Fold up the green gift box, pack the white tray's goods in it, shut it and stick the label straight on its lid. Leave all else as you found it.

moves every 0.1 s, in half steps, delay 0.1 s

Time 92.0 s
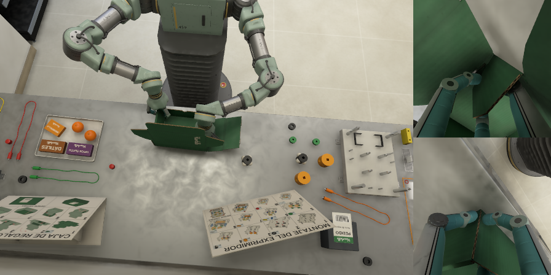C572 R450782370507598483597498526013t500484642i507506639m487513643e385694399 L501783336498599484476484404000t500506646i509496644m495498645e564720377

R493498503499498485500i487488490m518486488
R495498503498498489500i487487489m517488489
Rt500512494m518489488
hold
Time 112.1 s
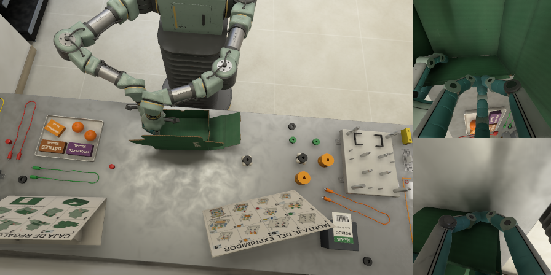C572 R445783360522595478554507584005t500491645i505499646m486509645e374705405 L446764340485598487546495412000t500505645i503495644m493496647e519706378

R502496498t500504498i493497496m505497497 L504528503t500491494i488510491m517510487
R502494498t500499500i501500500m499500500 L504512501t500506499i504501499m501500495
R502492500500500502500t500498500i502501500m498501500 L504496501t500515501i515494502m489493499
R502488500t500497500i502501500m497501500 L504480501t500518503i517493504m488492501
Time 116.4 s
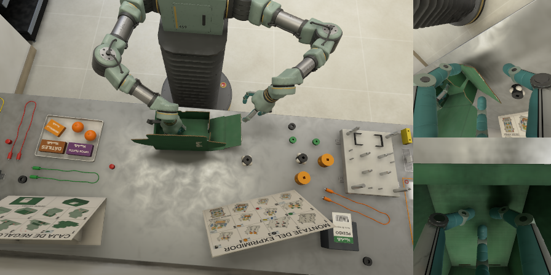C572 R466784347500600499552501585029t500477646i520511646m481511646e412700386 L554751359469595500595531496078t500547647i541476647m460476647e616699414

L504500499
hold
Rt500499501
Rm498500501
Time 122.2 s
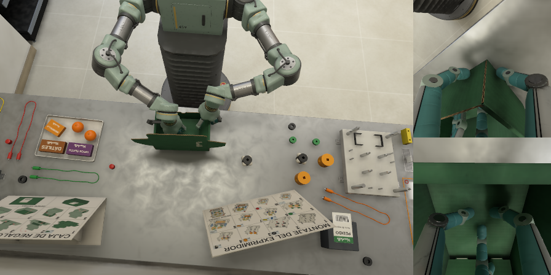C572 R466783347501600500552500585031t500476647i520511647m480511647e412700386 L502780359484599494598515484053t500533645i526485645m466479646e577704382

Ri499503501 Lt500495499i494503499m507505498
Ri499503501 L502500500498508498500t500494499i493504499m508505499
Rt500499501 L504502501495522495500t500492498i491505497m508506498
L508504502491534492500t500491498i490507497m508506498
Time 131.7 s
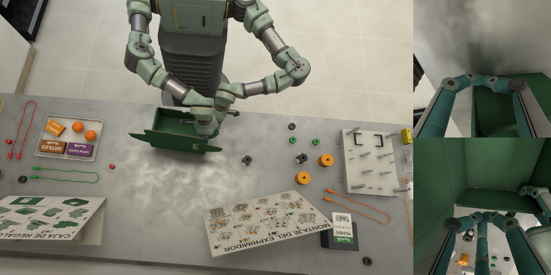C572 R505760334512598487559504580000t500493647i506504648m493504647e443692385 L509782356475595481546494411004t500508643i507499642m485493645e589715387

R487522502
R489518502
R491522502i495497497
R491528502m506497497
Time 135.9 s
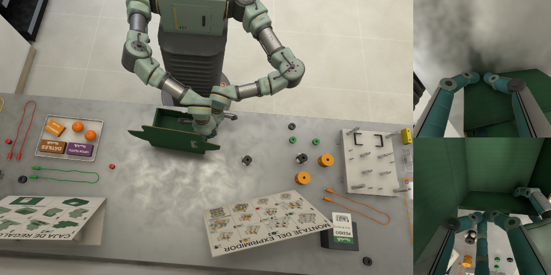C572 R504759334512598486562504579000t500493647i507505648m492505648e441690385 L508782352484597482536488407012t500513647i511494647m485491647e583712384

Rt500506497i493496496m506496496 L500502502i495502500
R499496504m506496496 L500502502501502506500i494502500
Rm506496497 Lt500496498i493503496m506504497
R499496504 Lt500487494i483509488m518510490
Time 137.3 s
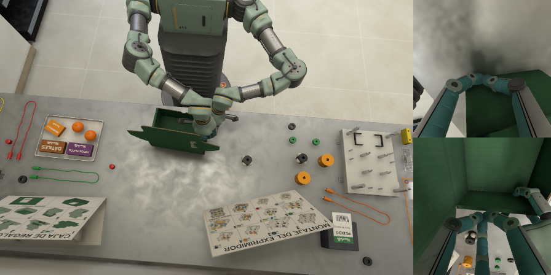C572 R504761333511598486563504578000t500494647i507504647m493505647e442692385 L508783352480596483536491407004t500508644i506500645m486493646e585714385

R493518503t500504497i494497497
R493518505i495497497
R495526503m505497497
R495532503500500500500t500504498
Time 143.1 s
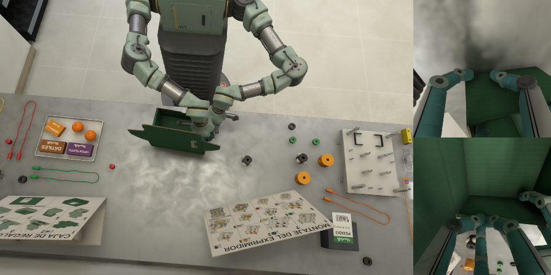C572 R502764333512598485563504577000t500498644i499508644m491502648e441694385 L508780352479596482536491407033t500524647i522488646m479488647e586713385

R503502507
R503500507
R503496507
R503490507
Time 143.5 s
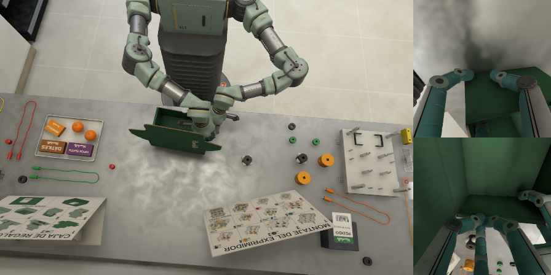C572 R503764333511598486563504578000t500497645i498508644m491501648e441693385 L508780352478596482536491407033t500524647i522488646m479488647e586713386

R501484504
R499476504t500519487i481480481m531486476
R497474504t500521485i478479478m533485472
R495480503
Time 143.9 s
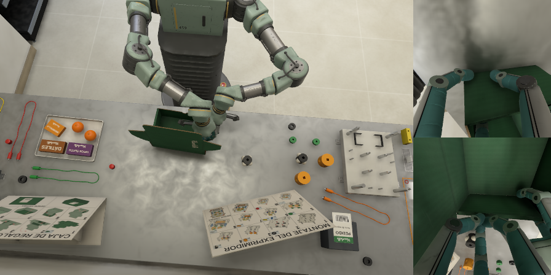C572 R503761333511598486563504578000t500497645i498508644m491501648e441692385 L508780352478596482536491407033t500524647i522488646m479488647e586713386

hold
Rm533485473
hold
Rt500516490i484482485m527488480
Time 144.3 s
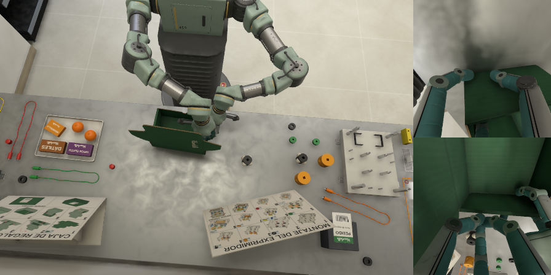C572 R503760333512598486563504578000t500497645i498508644m491501648e441691385 L508780352478596482536491407033t500524647i522488646m479488647e586713386

R495494505t500512492i488486489m522491485 L499490504
R475476515502500502500t500498498i500493496m510499493 L499452504
R448458526505500505500t500472502i525507503m484513500e464466507 L501408504t500504500i503498501m497498500
R415458538511500508500t500456501i541519503m469522500e441458511 L511386506500502498500t500506500i505497501m495497500
R393472548514502511500i536516503 L526392515501504494500
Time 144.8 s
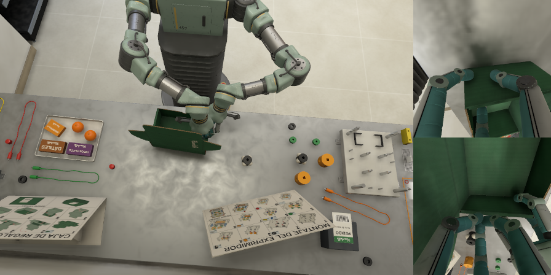C572 R498755336510599488563503578017t500481646i511509645m486507647e434685387 L508770352478596482536491407036t500526647i523487647m478487647e587704387

R384486553514502511500t500478499i526512500m477514499 L560420526502506490500
R386492551514504511500i512505499 L591448536502508488500i501499500
R398494543512512511500 L612466542503508486500
R413494536511520508500i502501500m498501500e443480519 L618468544501510486500
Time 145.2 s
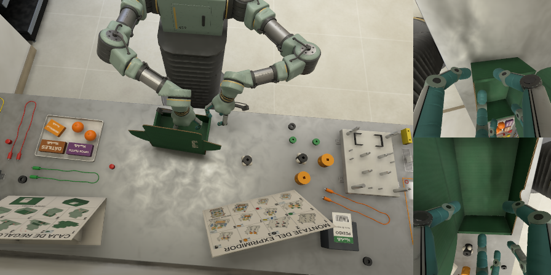C572 R477753345503600496564501577083t500450646i542525647m457524647e418680390 L521757357483597484531490406044t500530647i526485647m474485647e598697395

R428494527507530504500 L617468545501510484500
R437496520504538501500t500501500i499500500m501500500 L617470545501510484500
R442498517502544500500 L615470545503510482500
R444498515500544500500 L610470544503510484500
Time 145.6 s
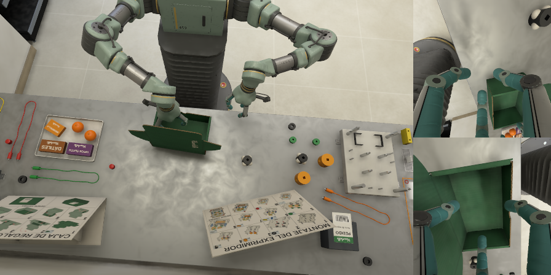C572 R464752350501600500578500562084t500450646i543525647m457525647e409676394 L543752365491598485524487404044t500530647i526485647m474485647e612695409

R444498514500546500500 L587476535503508486500
R446498514500544500500e460500515 L559484524
R446498514500544500500e460502515 L528490512501502494500
R444500514500544500500e462498517
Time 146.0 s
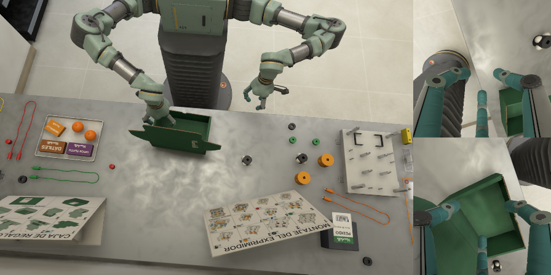C572 R454752352500600500593500537083t500451646i543525647m457525647e401675398 L558748370497599486519487403044t500530647i526485647m474485647e618696418

R444498515500546500500e464498517
R444498515500546500500e458506516
R446498516500544500500e460508517
R446498516500544500500e464502519
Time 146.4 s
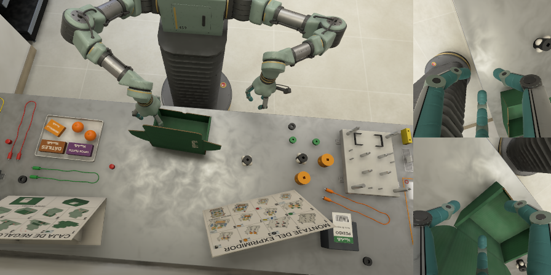C572 R444753355500600500600500509083t500451646i543525647m457525647e393674402 L559748370498599487519487403044t500530647i526485647m474485647e618695418

R446498516500544500500e462510519
R446496514500544500500e460512519
R446496514500544500500e462514519
R446498514500546500500e462516519
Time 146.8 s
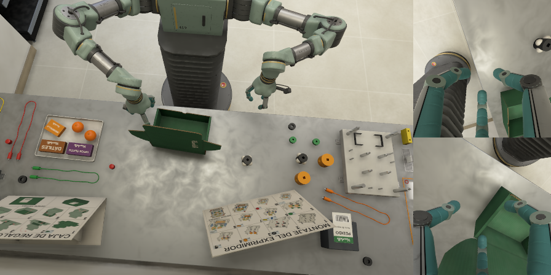C572 R434752357500600500598499481083t500451646i543525647m457525647e385675407 L559748371498599487519487403044t500530647i526485647m474485647e618695418

R444498515500546500500e463512521
R446498516500544500500e467508522
R446498516500544500500e465512522
R446498516502544500500e465516522
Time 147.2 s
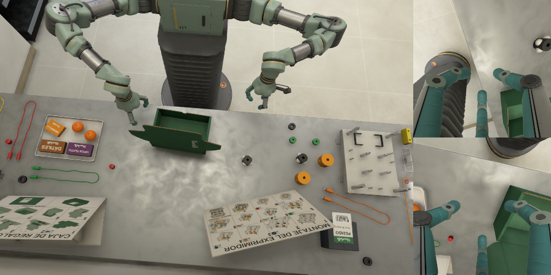C572 R425752359500600500589499454083t500451646i543525647m457525647e378677412 L559748370498599487519487403044t500530647i526485647m474485647e618696418

R446498514500544500500
R447498512500544500500e471514521
R444500505500544500500e472520519
R442500497500546500500e477520514
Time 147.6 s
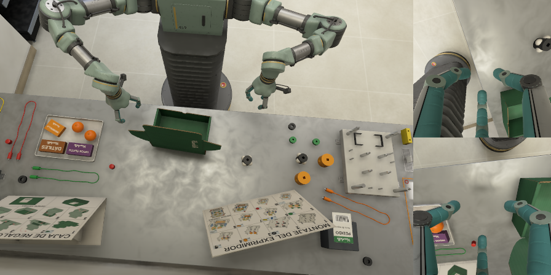C572 R415753361500600500572500431083t500451646i543525647m457525647e371679417 L559748370498599487519487403044t500530647i526485647m474485647e618696418

R438502482500546500500e480526506
R434504471500544502500e489528496
R430506460500544500500
R430508450500544500500
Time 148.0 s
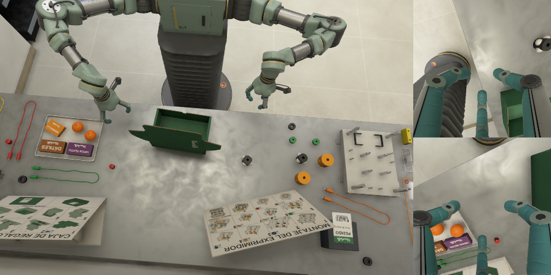C572 R403753358500600500549500413083t500451646i543525647m457525647e368684418 L559748370498599486519487403044t500530647i526485647m474485647e618696418

R429508445500544500500e509528475
R430508441500544502500e514534470
R428508441500546502500e521532463
R428508441498546502500e526532460
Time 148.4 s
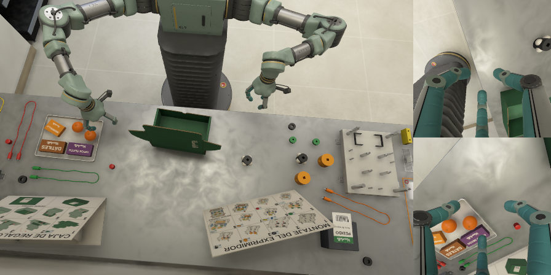C572 R390755347500600501522500403083t500451646i543525647m457525647e370689414 L559748370498599486519487403044t500530647i526485647m474485647e618696418

R428508443498544502500e531534455
R431508446498542500500e538536452
R450504462500530500500e536528462
R473502480500518502500
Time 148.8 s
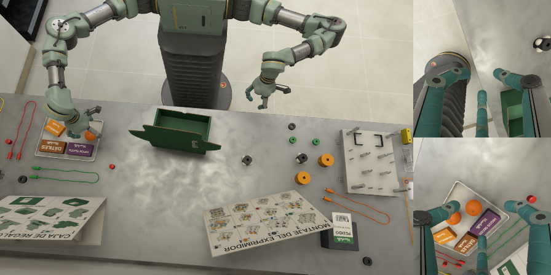C572 R377757336501600500495500400083t500451646i543525647m457525647e375694406 L559748370498599486519487403044t500530647i526485647m474485647e618696418

R491498494
hold
R500496502498500500500
hold
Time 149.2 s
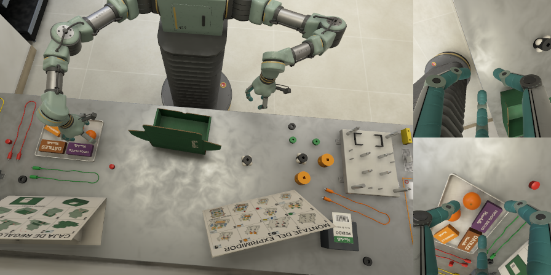C572 R375758334500600500490500401083t500451646i543525647m457525647e376695405 L559748371498599487519487403044t500530647i526485647m474485647e618696418

L500498502
R501498504
R501498506 B501499500
R502496511 B502499501
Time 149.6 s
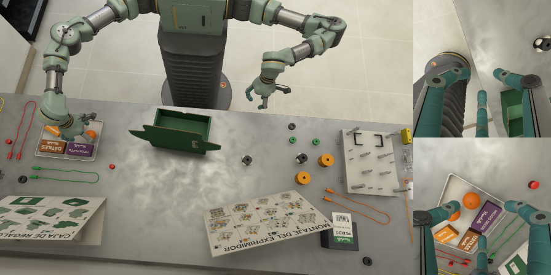C572 R375758334500600500490500401083t500451646i543525647m457525647e376695406 L559748370498599487519487403044t500530647i526485647m474485647e618696418

R501496516 B504498502
R502498521500502500500 B506496503
R501498525 B508495504
R502500529500502500500 B509494505
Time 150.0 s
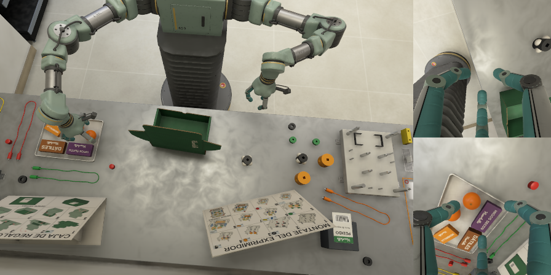C572 R375757334500600500490500400083t500451646i543525647m457525647e372694405 L558748369498599486520487403044t500530647i526485647m474485647e617696417

R503498535500502500500 B510493506
R504498540 B511493506
R504498544500504500500 B512493506
R506496544 B513492506
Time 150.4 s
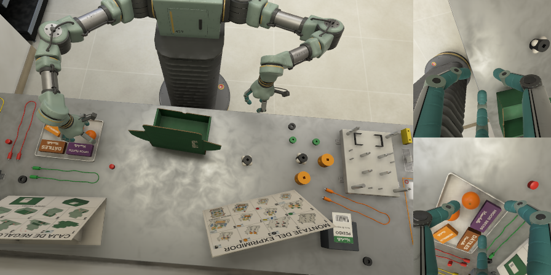C572 R375758334500600500491500400083t500451646i543525647m457525647e364692404 L557748366498599486521487403044t500530647i526485647m474485647e615696415

R506496544500504500500 B513491507
R506498544 B513491507
R505498546500504498500 B513492507
R505498546 B513492507
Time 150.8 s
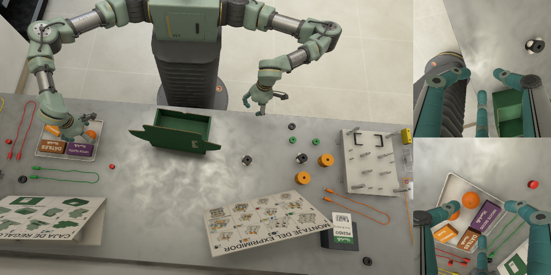C572 R374758334500600500490499400083t500451646i543525647m457525647e357691403 L555748362499599486523487404044t500530647i526485647m474485647e612696412

R505496546502504500500 B513492507
R506496542 B513492507
R504496540500504500500 B512493506
R505498536 B510493505
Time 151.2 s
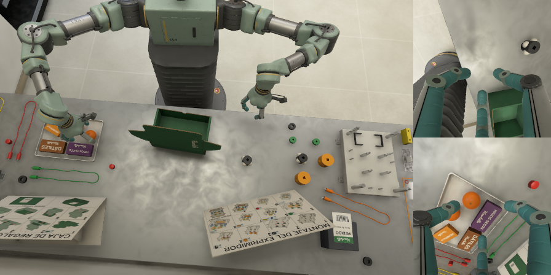C572 R375757334500600500490500400083t500451646i543525647m457525647e350691400 L554748358499599486525487404044t500530647i526485647m474485647e610696409

R504498533 B509494505
R504496529500502500500 B507495504
R504496523 B506496503
R504496519 B504497502
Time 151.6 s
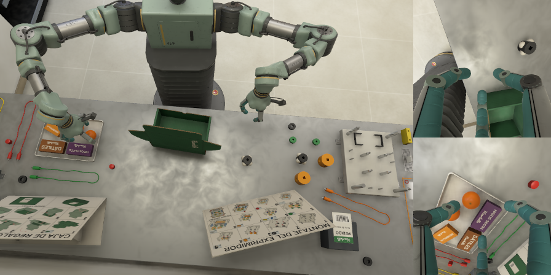C572 R374758334500600500490500401083t500451646i543525647m457525647e346691399 L552748355499599486527487404044t500530647i526485647m474485647e608696407

B503499502
R502498509
hold
hold
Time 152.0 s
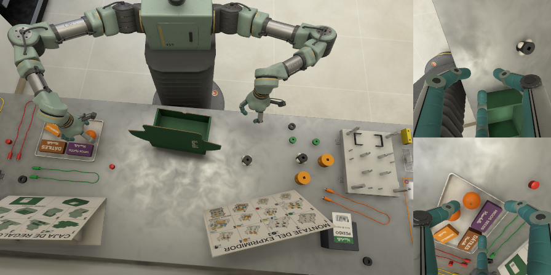C572 R375758335500600500490500400083t500451646i543525647m457525647e345691399 L553748355499599486527487405044t500530647i526485647m474485647e608696407

hold
hold
hold
hold
hold
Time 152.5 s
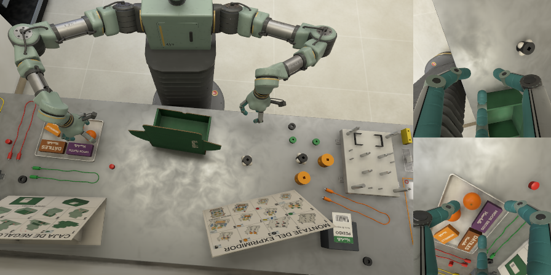C572 R375758335500600500490500400083t500451646i543525647m457525647e345691399 L553748355499599486527487405044t500530647i526485647m474485647e608696407

R467502473
R434506444
R420510431
R430510441
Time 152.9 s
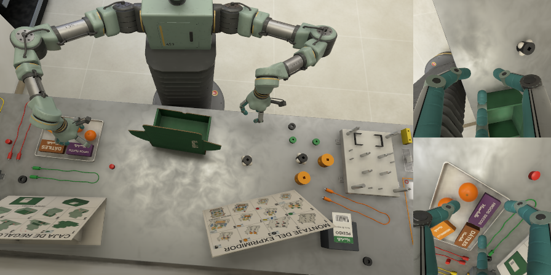C572 R366759327500600500490500400083t500451646i543525647m457525647e348693395 L553748355499599486527487405044t500530647i526485647m474485647e608696407

R458504465
R482500488
hold
hold
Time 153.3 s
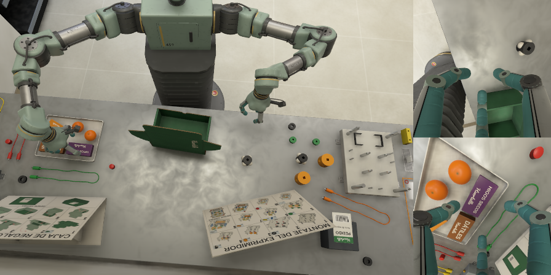C572 R360760322500600500490500400083t500451646i543525647m457525647e349695392 L553748355499599486527487405044t500530647i526485647m474485647e608696407

hold
hold
hold
hold
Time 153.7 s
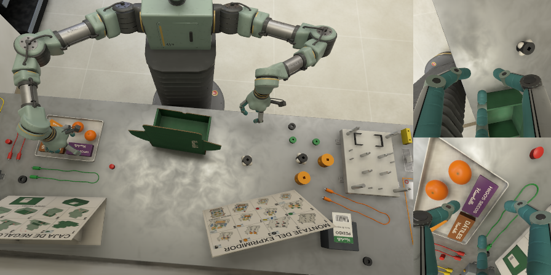C572 R360760322500600500490500400083t500451646i543525647m457525647e349695392 L553748355499599486527487405044t500530647i526485647m474485647e608696407

R502496500
hold
hold
hold
R501544504500502500500
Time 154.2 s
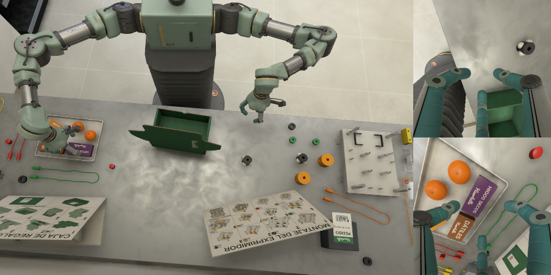C572 R360760322500600500490500400083t500451646i543525647m457525647e349694392 L553748355499599486527487405044t500530647i526485647m474485647e608696407

R499586504
R497598504
R498578502500502500500
R500560502
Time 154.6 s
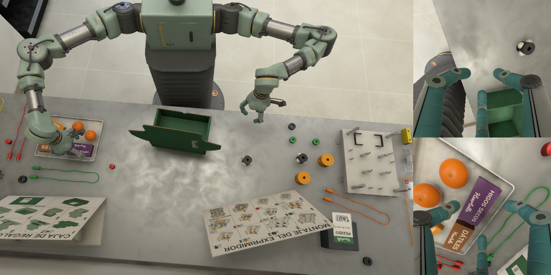C572 R360773322500600500489500401083t500451646i543525647m457525647e349702391 L553748355499599486527487405044t500530647i526485647m474485647e608696407

R501550504
R504530503
R502512502
hold
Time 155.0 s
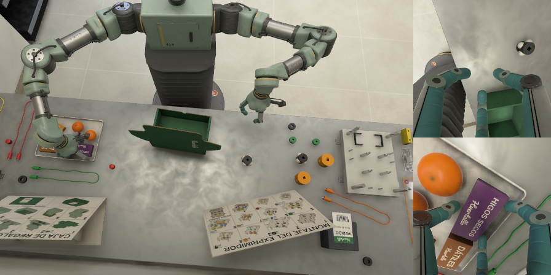C572 R360782322500600500488500401083t500451646i543525647m457525647e349705390 L553748355499599486527487405044t500530647i526485647m474485647e608696407

Rt500504500i497498500m503498500
Rt500505500i496497500m504497500
Rt500505500i496497500m504497500
Rt500505500i496497500m504497500
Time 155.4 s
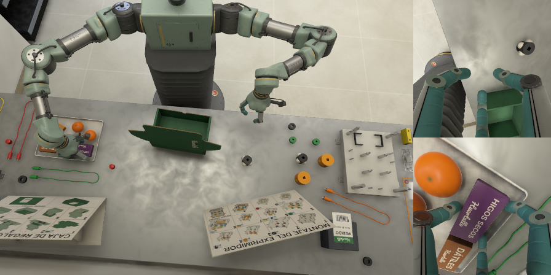C572 R360782322500600500488500401076t500454646i540523647m460523647e349705390 L553748355499599486527487405044t500530647i526485647m474485647e608696407

Rt500499500i500499500m504497500
Rt500499500i501500500m504497500
Rm500499500
Rt500505499i495497499m503498499
Rt500509499i490494498m507495498
Rt500511499i488493498m511493498
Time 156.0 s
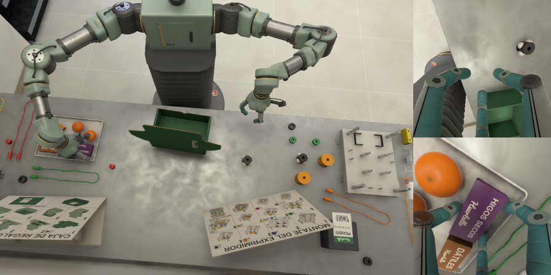C572 R360782322500600500488500401071t500455646i537522646m463522646e349705390 L553748355499599486527487405044t500530647i526485647m474485647e608696407

Rt500511499i491494499
Rt500512498i493493499m508492498
Ri495492499m506492498
Rt500511498
Ri496491498m505491498
hold
R502492502
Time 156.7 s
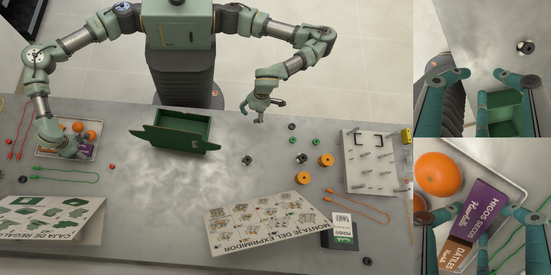C572 R360782322500600500488500401066t500455646i533521646m467521646e349705390 L553748355499599486527487405044t500530647i526485647m474485647e608696407

R502466502i496491499m504491499
R502434502e504468503
R500404502e505452505
R503388505500498500500i497491498m503491498
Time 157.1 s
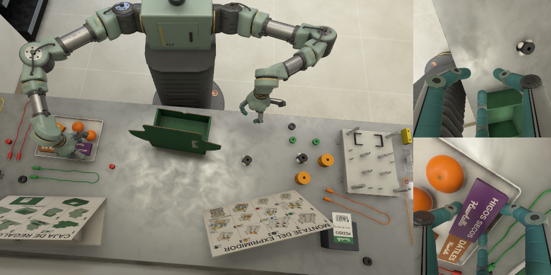C572 R360773322500600500489500401066t500455646i533520646m467520646e349701391 L552748355499599486527487405044t500530647i526485647m474485647e608695407

R514394513500492500500
R526414523500484500500
R546448537500474500500i498492499m502491499
R560474548500464500500
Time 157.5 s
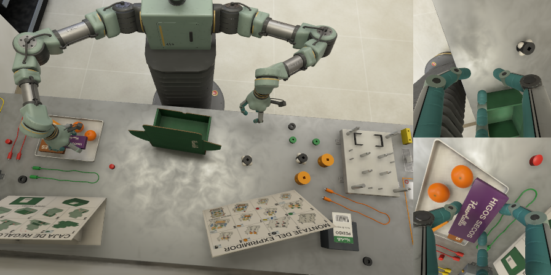C572 R364757325500600500497500400066t500454646i533520646m467520646e348693394 L553748355499599486527487405044t500530647i526485647m474485647e608695407

R570490557500458500500i492495498m508495498
R572496561502454500500
R574498561502454500500
R574498559502456500500i494493498m507492498
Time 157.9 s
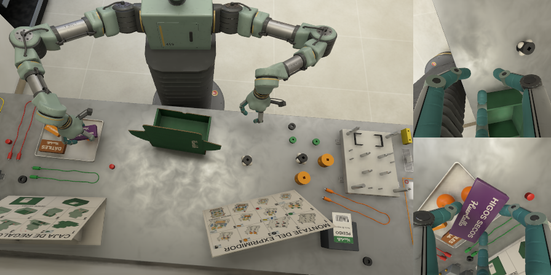C572 R377757336500600500525500403064t500455646i531521646m469521646e345693398 L553748355499599486527487405044t500530647i526485647m474485647e608695407

R576496560500456500500
R574496559500456498500
R574496559500454498500i496492499m504492499
R574496559500456498500i499492499m501492499
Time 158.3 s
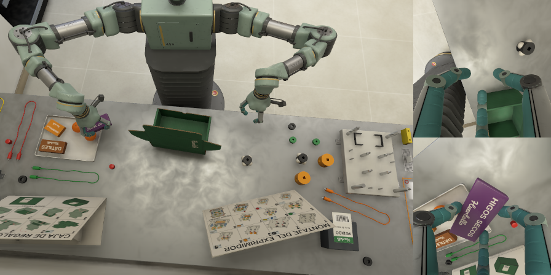C572 R391756346500600500551500414061t500455646i529521645m472521645e345692399 L553748355499599486527487405044t500530647i526485647m474485647e608695407

R574498559500456500500
R577498556502456500500e523486474
R583498545502458500500e534480462
R592496530502464500500i500492499m500491499
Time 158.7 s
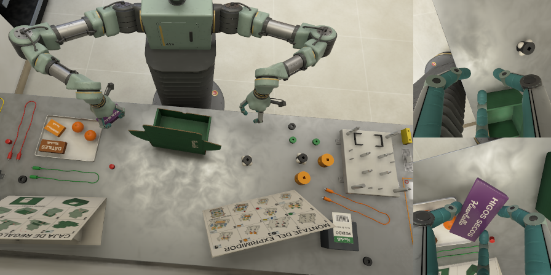C572 R405756356499600500573500432061t500455646i529520645m472520646e348690396 L553748355499599486527487405044t500530647i526485647m474485647e608696407

R602496512500470498500
R611498497500474498500
R617498486500476498500i501492499m499492499
R620498481500478500500
